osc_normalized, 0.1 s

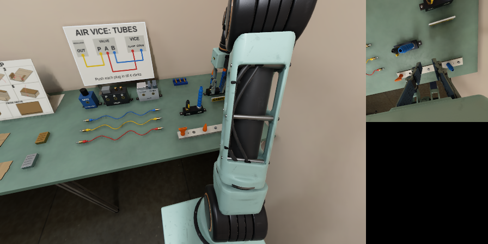R 518 -178 195, 0 1 -100, 0 -100 -1, 34. Base. Camera -3 117 597, 65 -15 -75, -23 -97 0

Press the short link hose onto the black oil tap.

[-0.091, -0.094, -0.068, 0.000, 0.000, 0.000, 0.50, 0.000, 0.000, 0.000]
